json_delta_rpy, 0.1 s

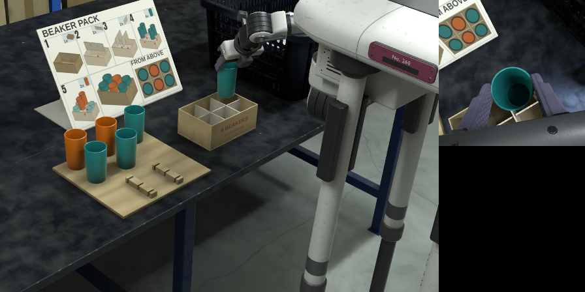R 711 -143 961, 62 -19 -76, -29 -96 0, 53. Camera -577 1232 1842, 59 -62 -52, -70 -71 6

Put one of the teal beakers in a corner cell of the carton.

{"arm": {"position": {"x": 0.2, "y": -0.1, "z": -15.3}, "grip": 0.44}}
